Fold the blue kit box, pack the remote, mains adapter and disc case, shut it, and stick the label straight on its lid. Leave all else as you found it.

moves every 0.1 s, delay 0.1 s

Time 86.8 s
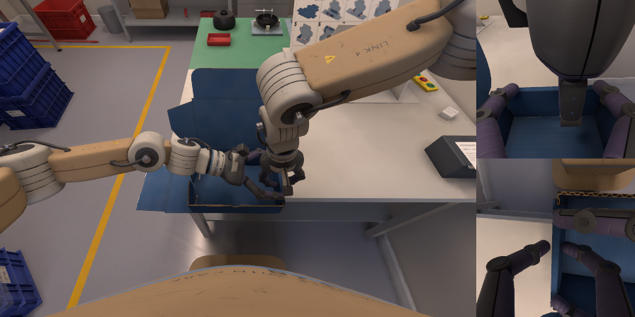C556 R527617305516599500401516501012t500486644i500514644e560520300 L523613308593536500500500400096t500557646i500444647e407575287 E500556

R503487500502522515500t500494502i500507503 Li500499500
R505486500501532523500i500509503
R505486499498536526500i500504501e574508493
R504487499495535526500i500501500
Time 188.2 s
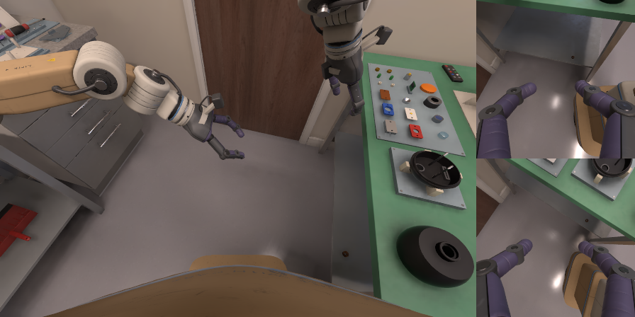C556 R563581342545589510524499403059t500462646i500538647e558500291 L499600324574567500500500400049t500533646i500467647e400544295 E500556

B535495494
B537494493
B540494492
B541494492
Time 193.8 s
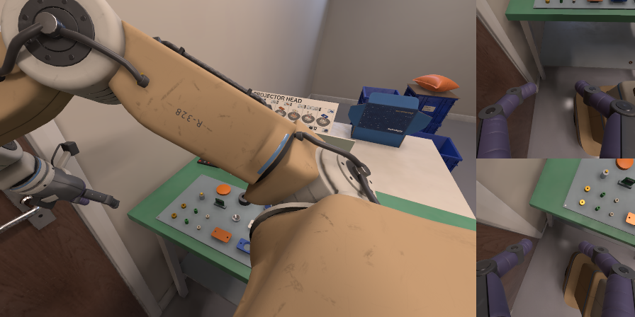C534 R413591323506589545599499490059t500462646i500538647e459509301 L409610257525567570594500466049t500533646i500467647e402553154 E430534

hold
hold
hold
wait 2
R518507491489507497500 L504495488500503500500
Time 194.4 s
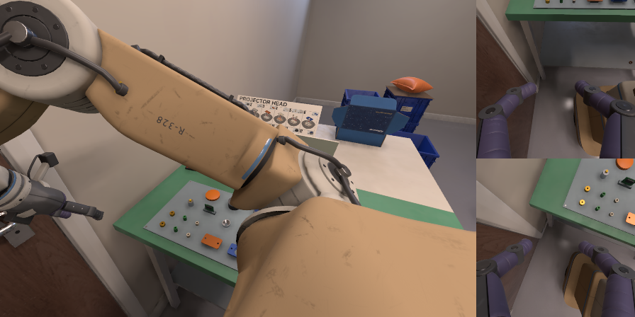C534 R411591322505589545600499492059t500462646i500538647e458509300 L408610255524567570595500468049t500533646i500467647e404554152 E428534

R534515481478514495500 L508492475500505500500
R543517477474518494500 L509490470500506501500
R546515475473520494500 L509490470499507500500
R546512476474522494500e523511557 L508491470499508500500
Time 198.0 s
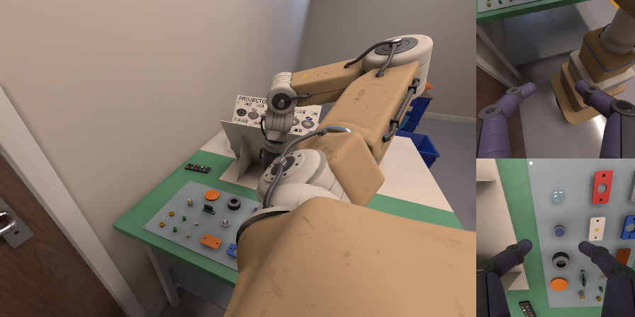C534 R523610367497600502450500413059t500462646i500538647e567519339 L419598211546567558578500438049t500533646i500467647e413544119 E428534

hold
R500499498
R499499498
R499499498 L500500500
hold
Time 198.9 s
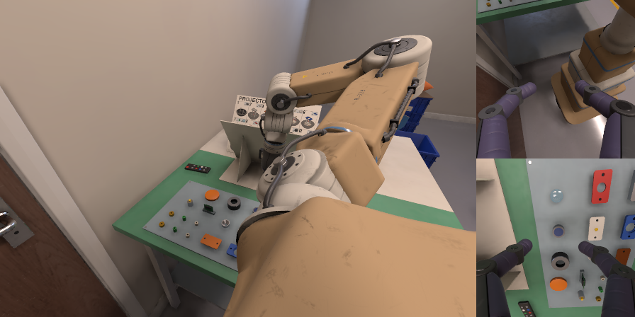C534 R523611367497600502450500413059t500462646i500538647e567519339 L419598211546567558578500438049t500533646i500467647e413544119 E428534

L500499499 B514497508
B523495514
B532494519
B538493523
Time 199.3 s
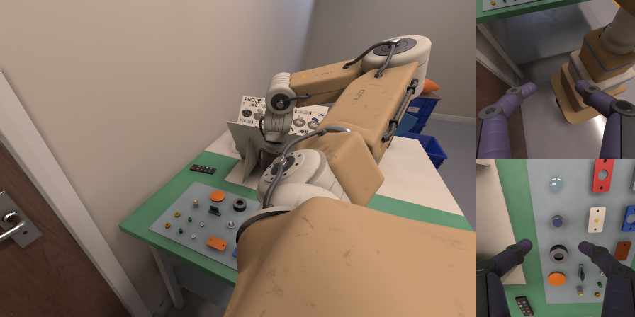C534 R522611367497600502450500413059t500462646i500538647e563519341 L419598211546567558578500438049t500533646i500467647e411544120 E428534

B543492526
B548492529
B548492528
B547491528
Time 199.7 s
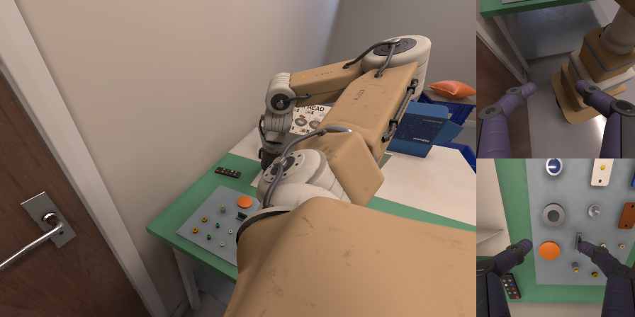C534 R522611367497600502450500413059t500462646i500538647e563519341 L419598211546567558578500438049t500533646i500467647e411544120 E428534

B544492526
B540493524
B533494520
B524495514
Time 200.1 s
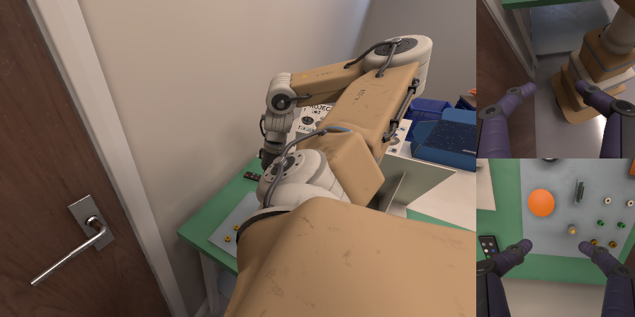C534 R523611366497600502450500413059t500462646i500538647e568519339 L420598210546567558578500438049t500533646i500467647e414544119 E428534

B515497509
hold
hold
hold
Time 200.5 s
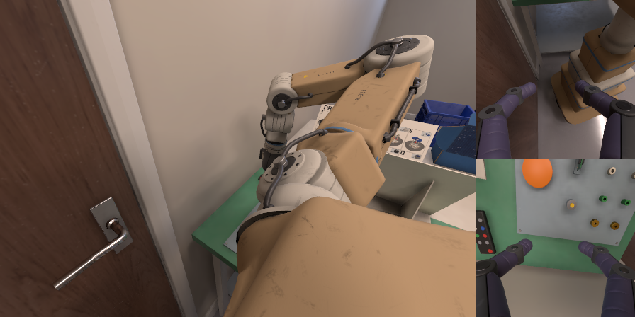C534 R523611366497600502450500413059t500462646i500538647e567519339 L420598210546567558578500438049t500533646i500467647e413544119 E428534

hold
hold
hold
hold
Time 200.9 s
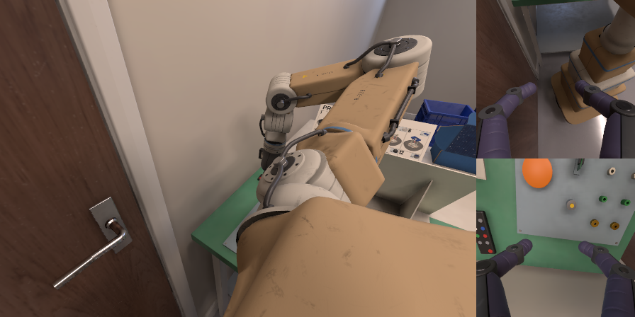C534 R523611367497600502450500413059t500462646i500538647e567519339 L419598211546567558578500438049t500533646i500467647e413544119 E428534

R501500519
R501501539
R502503547500499500500
R505504548
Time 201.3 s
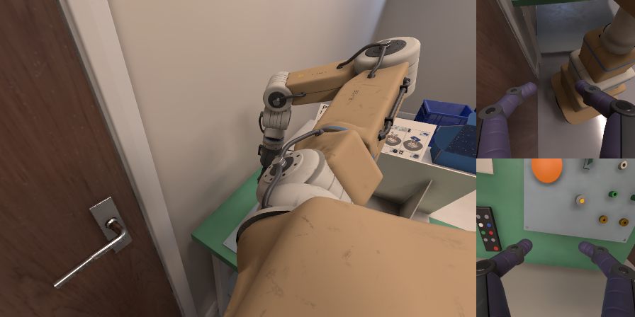C534 R523611377497600501450500413059t500462646i500538647e562521345 L419598211546567558578500438049t500533646i500467647e413544120 E428534

R511506546
R516508543
R521510539502499500500
R523510535
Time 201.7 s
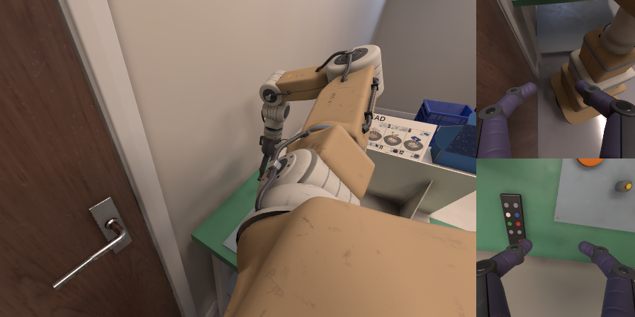C534 R527615396497600501451499413059t500462646i500538647e554525352 L419598211546567558578500438049t500533646i500467647e413544119 E428534

R522509531
R519508525
R515506518
R510503512
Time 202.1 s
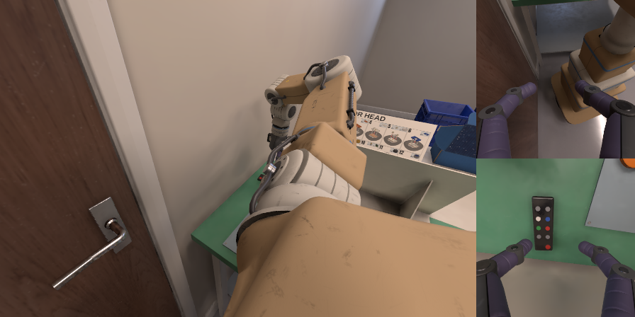C534 R536619408496600501452499412059t500462646i500538647e547531356 L419598210546567558578500438049t500533646i500467647e413544119 E428534

R505500506
R502499501
hold
R501498499500499500500
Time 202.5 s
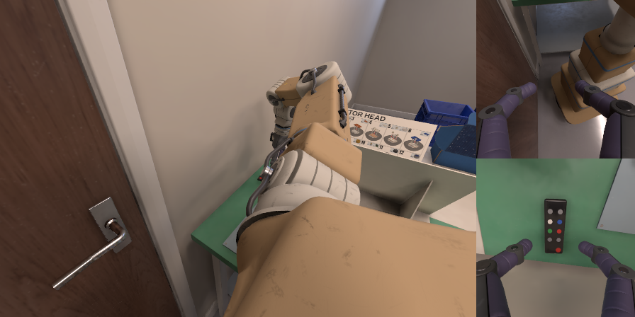C534 R538620411497600502452500412059t500462646i500538647e546532357 L419598210546567558578500438049t500533646i500467647e413544119 E428534

hold
hold
R499512499i500499500
R498525500500501500500t500504500i500493499
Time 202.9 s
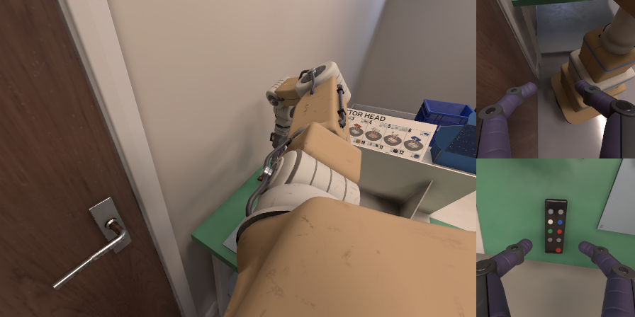C534 R538622411497600501453500412059t500462646i500538647e545533358 L419598211546567558578500438049t500533646i500467647e413544119 E428534

R498532501t500500501i500499500
R499530501t500500501
R498528500t500499500
R498523500t500506500i500494500
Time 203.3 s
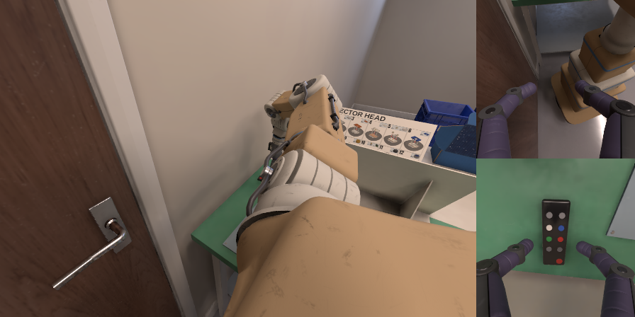C534 R536636412497600501452499412057t500463646i500536647e542542360 L419598210546567558578500438049t500533646i500467647e413544119 E428534

R499516500t500512500i500488500
R500509499501500499500t500512500i500488500
R501504499t500502500i500498500
Rt500505499i500492498
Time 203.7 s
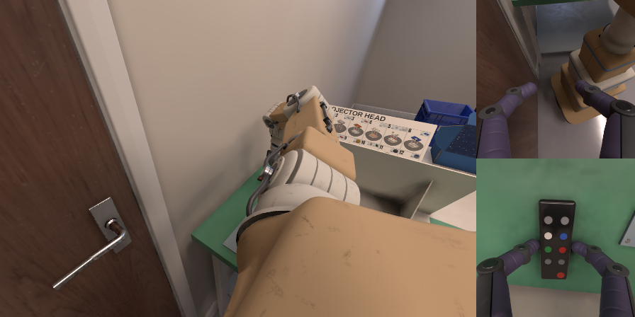C534 R536641412497600502452500412039t500472647i500528647e541545360 L419598210546567558578500438049t500533646i500467647e413544119 E428534

Rt500510497i500485496
Rt500514496i500480494
R500499499
Rt500514496i500480494
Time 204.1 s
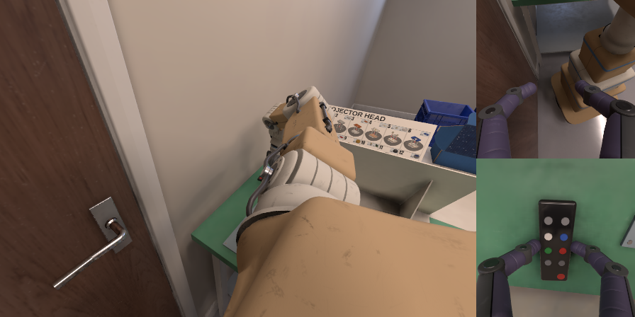C534 R536641412497600502452500412037t500473646i500526646e541545360 L419598211546567558578500438049t500533646i500467647e413544119 E428534

R501495499
R501488498
R502475497
R504464496
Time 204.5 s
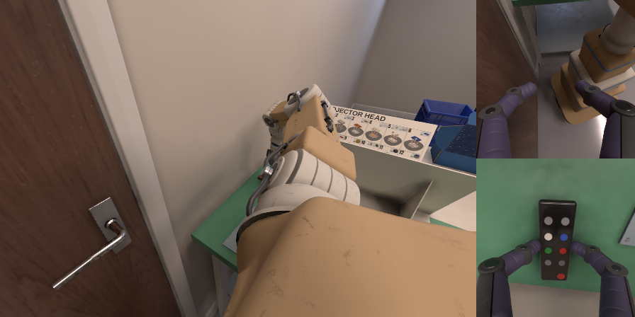C534 R536636412497600502452500412037t500473646i500526646e542542359 L419598210546567558578500438049t500533646i500467647e413544119 E428534

R506454495
R505452495
R503468496
hold
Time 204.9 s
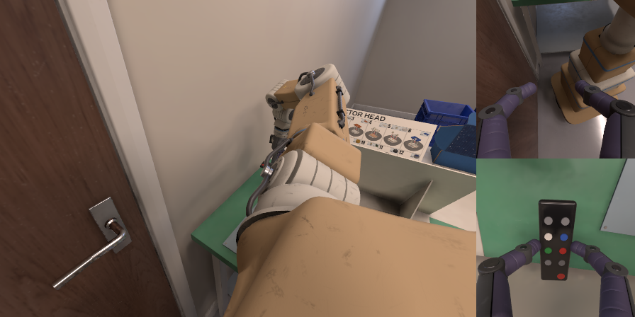C534 R538620411498600502452501412037t500473646i500526646e546531357 L419598211546567558578500438049t500533646i500467647e413544119 E428534

hold
R501499499
hold
hold
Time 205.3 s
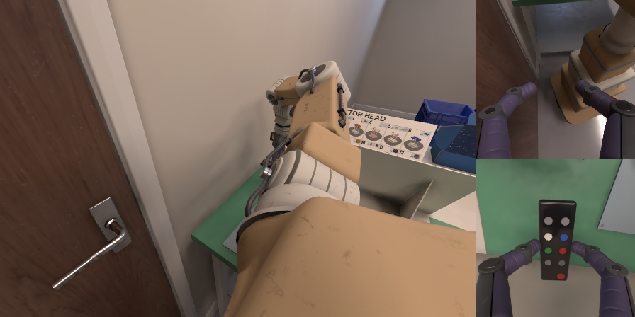C534 R538619411497600502452500412037t500473646i500526646e545532357 L419598210546567558578500438049t500533646i500467647e413544119 E428534

R490490483500500501500
R480482469e525484485
R476477462
R476477461e517482485
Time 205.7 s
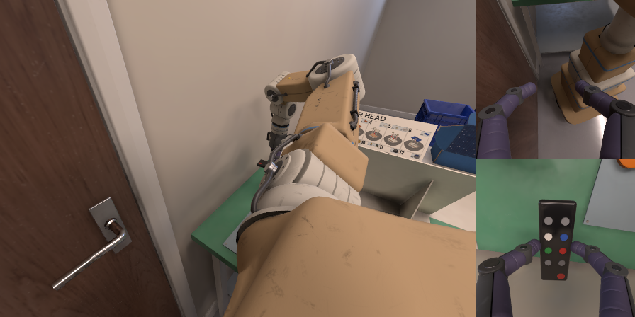C534 R531614401497600502452501412037t500473646i500526646e553526352 L419598210546567558578500438049t500533646i500467647e413544119 E428534

R475479462e511480486
R474481461e508483488
R474483460e505483489
R475484460e503486491
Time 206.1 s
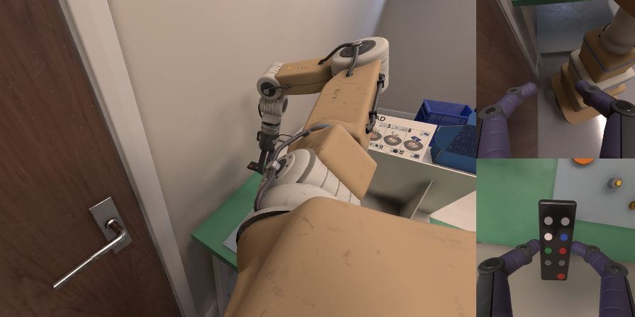C534 R520607386497600503452501412037t500473646i500526646e557518347 L419598211546567558578500438049t500533646i500467647e413544119 E428534

R475485460e500486493
R474485459e497485494
R474486459e495489497
R475487460e494494500
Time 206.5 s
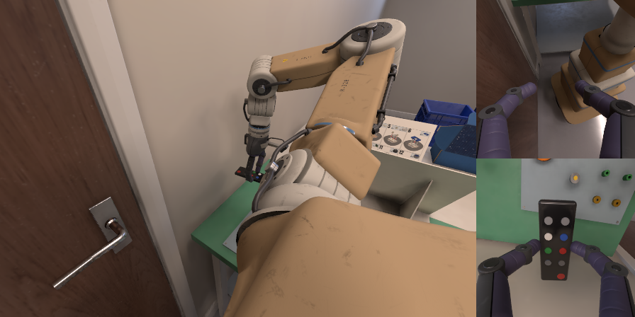C534 R510601370497600503452501412037t500473646i500526646e557513344 L419598211546567558578500438049t500533646i500467647e413544119 E428534

R474487459e489488500
R476488461e487487501
R485492474e491492501
R495497489
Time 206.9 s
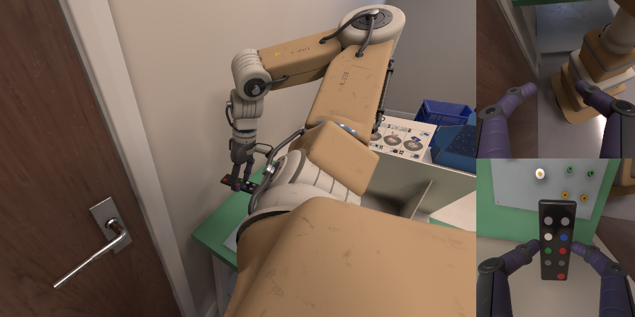C534 R501597356497600503452501412037t500473646i500526646e553509344 L419598211546567558578500438049t500533646i500467647e413544120 E428534

hold
hold
hold
hold
